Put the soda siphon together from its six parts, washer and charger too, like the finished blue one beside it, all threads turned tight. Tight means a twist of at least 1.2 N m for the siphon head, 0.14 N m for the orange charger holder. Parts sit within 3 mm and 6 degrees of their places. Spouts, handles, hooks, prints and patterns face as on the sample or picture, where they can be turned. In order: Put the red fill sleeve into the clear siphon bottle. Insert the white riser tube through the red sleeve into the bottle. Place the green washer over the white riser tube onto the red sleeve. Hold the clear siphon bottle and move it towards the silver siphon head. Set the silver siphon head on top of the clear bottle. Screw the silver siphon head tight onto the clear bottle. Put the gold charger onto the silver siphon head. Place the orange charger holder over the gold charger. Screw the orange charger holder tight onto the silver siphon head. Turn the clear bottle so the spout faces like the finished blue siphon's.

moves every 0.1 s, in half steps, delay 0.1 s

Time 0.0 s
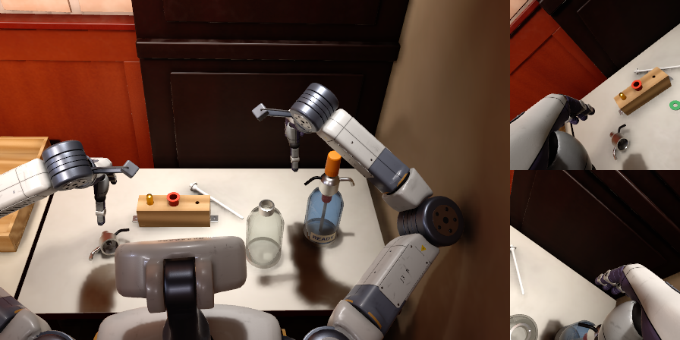C544 R530696467500600500497500600096t515488623i521606624m504606625r487607622l472604602e593691408 L428706435500600500503500400096t515512623i521394624m504394625r487393622l472396602e355691388

hold
R500496500 L500496500
R500484500e500484500 L500484500e500484500
R500470500e500468500 L500470500e500468500
R500454500e500454500 L500454500e500456500
R500446500e497450502 L499446498e501452502
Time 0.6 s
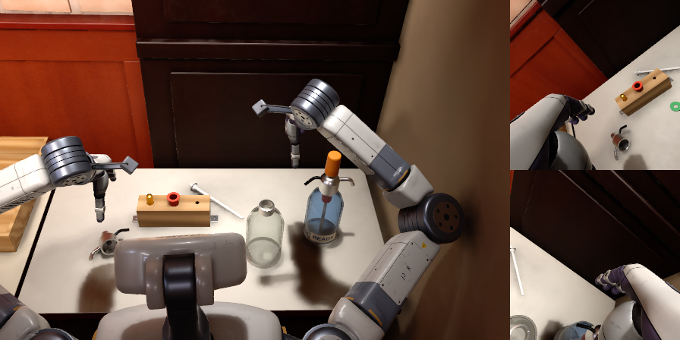C544 R530693468500600500497500600096t515488623i521606624m504606625r487607622l472604602e592688408 L428703435500600500503500400096t515512623i521394624m504394625r487393622l472396602e355688388

R500446500e497450502 L500446500e501450502
R500448500e498450501 L500448500e500450500
R500452500e500452500 L500452500e500452500
R500452500e500452500 L500452500e500452500
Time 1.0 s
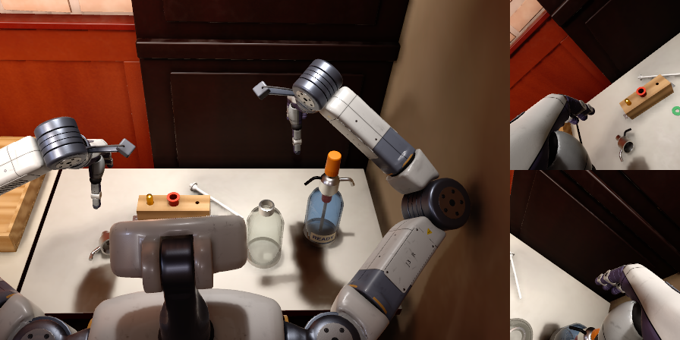C544 R530682468500600500497500600096t515488623i521606624m504606625r487607622l472604602e592678409 L428692435500600500503500400096t515512623i521394624m504394625r487393622l472396602e355678389

R500454500e500452500 L500454500e500452500
R500452500e500452500 L500452500e500450500
R500454500e502452499 L500454500e500452500
R500460500e503456498 L500460500e499454498
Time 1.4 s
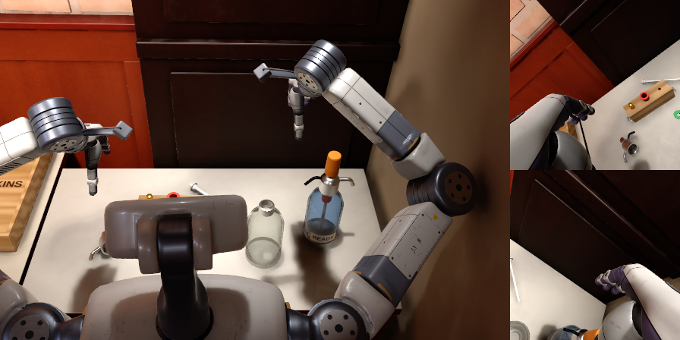C544 R530673468500600500497500600096t515488623i521606624m504606625r487607622l472604602e592668409 L428682435500600500503500400096t515512623i521394624m504394625r487393622l472396602e355668389

R500474500e503468498 L500474500e498468497
hold
hold
hold
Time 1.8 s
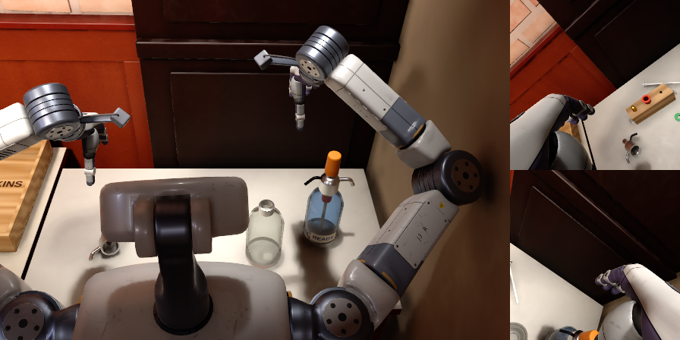C544 R530667467500600500497500600096t515488623i521606624m504606625r487607622l472604602e593662408 L428677435500600500503500400096t515512623i521394624m504394625r487393622l472396602e355662388

R500498500
hold
hold
B500504495
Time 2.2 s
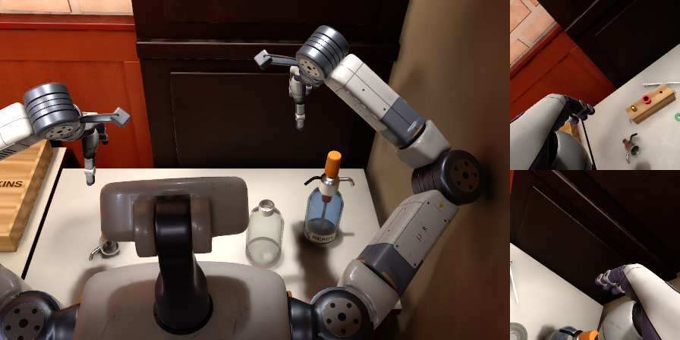C544 R530667467500600500497500600096t515488623i521606624m504606625r487607622l472604602e593662408 L428677435500600500503500400096t515512623i521394624m504394625r487393622l472396602e355662388

B500512483
B500522468
B499532454
B498541443
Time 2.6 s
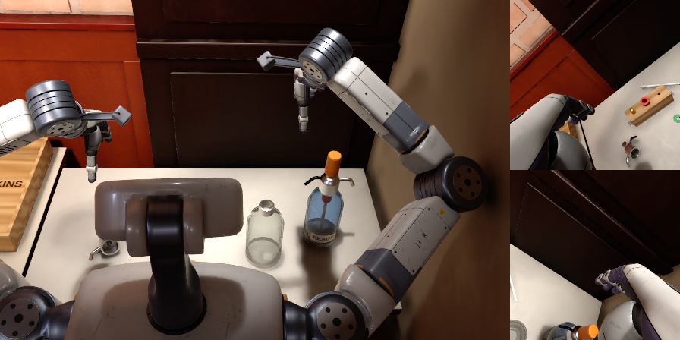C544 R532667465500600500502500600096t515488623i521606624m504606625r487607622l472604602e592662403 L429677437500600500498500400096t515512623i521394624m504394625r487393622l472396602e353662394

B496546435
B493549429
B491550427
B488548430
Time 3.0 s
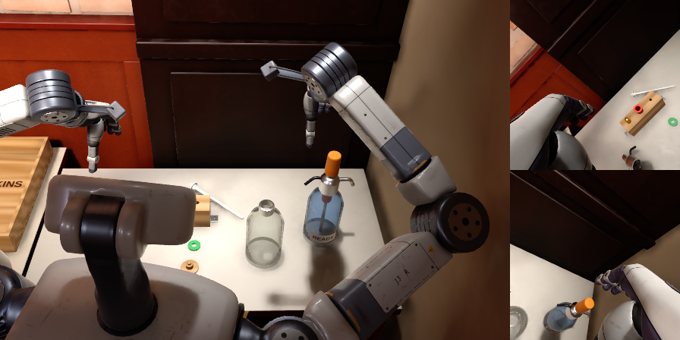C544 R537667451500600500521500598096t515488623i521606624m504606625r487607622l472604602e585662379 L431677444500600500479500402096t515512623i521394624m504394625r487393622l472396602e349662416

B487542437
B487535446
B488527457
B492517472
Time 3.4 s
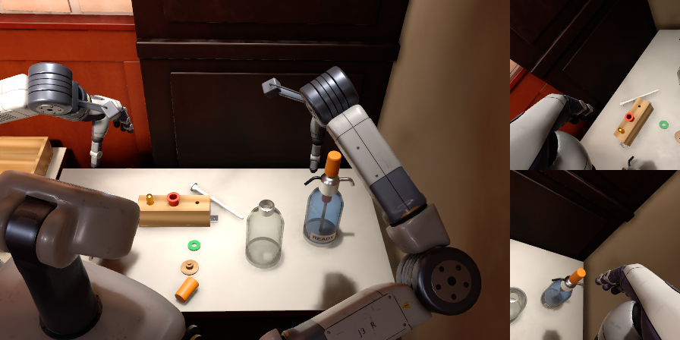C544 R540667433500600500540500592096t515488623i521606624m504606625r487607622l472604602e573662353 L434677446500600500461500408096t515512623i521394624m504394625r487393622l472396602e349662435

B497508487
hold
hold
hold
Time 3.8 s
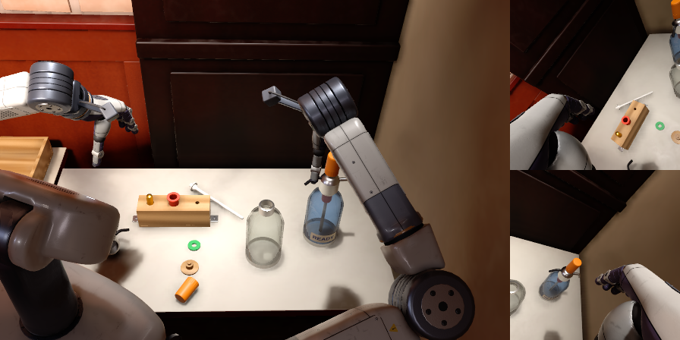C544 R541667427500600500545500590096t515488623i521606624m504606625r487607622l472604602e569662345 L435677446500600500456500410096t515512623i521394624m504394625r487393622l472396602e349662439

hold
hold
hold
hold
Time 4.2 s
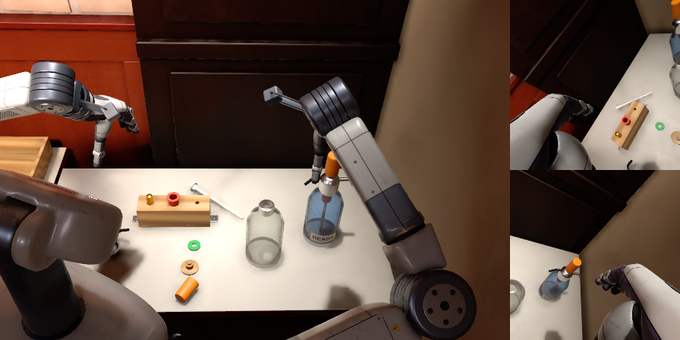C544 R541667427500600500544500590096t515488623i521606624m504606625r487607622l472604602e569662346 L436677446500600500456500410096t515512623i521394624m504394625r487393622l472396602e350662439

hold
hold
hold
hold
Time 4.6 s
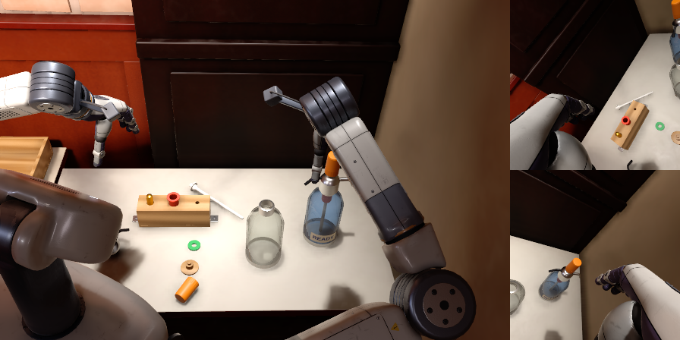C544 R541667427500600500544500590096t515488623i521606624m504606625r487607622l472604602e569662346 L436677446500600500456500410096t515512623i521394624m504394625r487393622l472396602e349662439

Li499500500m500504500
Li498500500m500524497r500516501l500505502
Li496500500m501551480r500543492l502529507
Li495500500m502555456r502562465l506558491
Lm502535456r503549448l507559463
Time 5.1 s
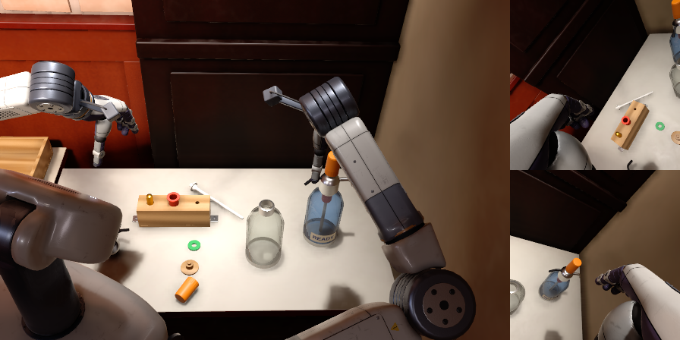C544 R541667427500600500544500590096t515488623i521606624m504606625r487607622l472604602e569662346 L436677446500600500456500410090t515512623i519394624m504420621r487412622l472405606e349662439

Lm501513473l505534455
Lr501504479l501508466
Lm500501495l500500489
R500502500 L500502500t500497501i500503501r500499495l500499495
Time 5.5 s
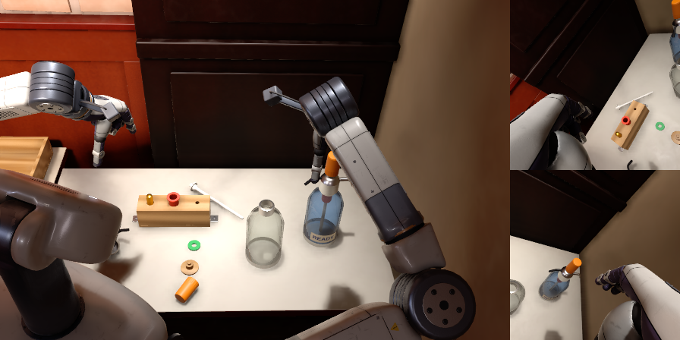C544 R541667427500600500544500590096t515488623i521606624m504606625r487607622l472604602e569662346 L436677446500600500456500410071t515512623i515396624m506457578r490461570l478461563e349662439

R496520493506500510500 L505518511500502500500t500488501i500512501
R490546485512502523500 L509542525500504500500t500489501
R487580475520502539500 L517570541500506500500t500487500i500511499
R480604468528502551500 L524592553500508500500t500489500i500510500
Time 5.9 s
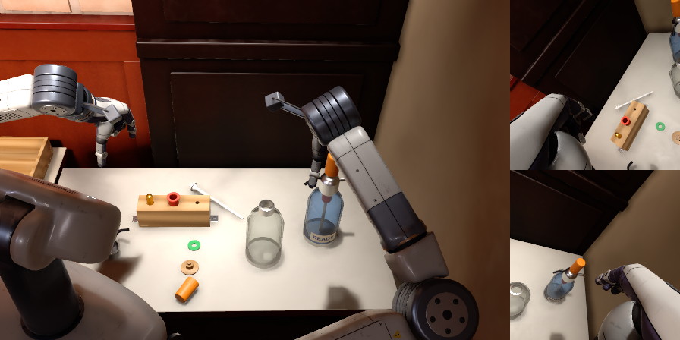C544 R539671426493600504545499589096t515488623i521606624m504606625r487607622l472604602e571666342 L436680448500600500455500411056t515503625i515407626m506456575r490460566l478461560e349664439

R476618463532504558500 L529604560500508500500t500487500i500511500
R473622461533504562500 L527608561500508500500t500496500i500504500
R471622462533504562500 L524606563502508499500t500488499i500512499m500500498r500500498l501500498e502542503
R472622463531504561500 L524604563502508499500t500496500i500502500m500500499r500500501l501500500e503540505
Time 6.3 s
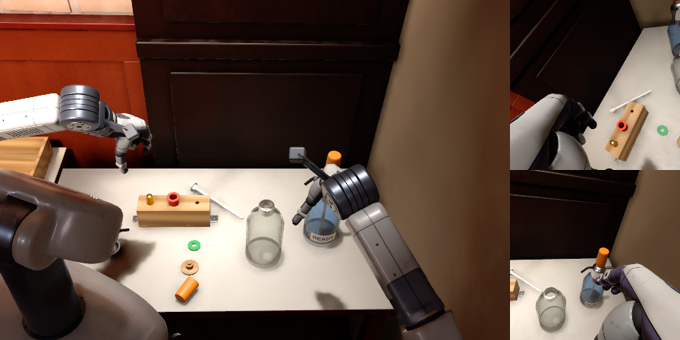C544 R534693421458588524547498588096t515488623i521606624m504606625r487607622l472604602e576683318 L442700459500600499450499414038t515490624i515418626m506456575r490460566l478461560e348674441

R470624464531504561500 L524606563502508499500m500500501r500500501
R470624464533504560500 L525606562502508499500m500500501r500500501
R471618466531502556500 L524602560502508499500
R476606470528504551500 L523592554502508499500
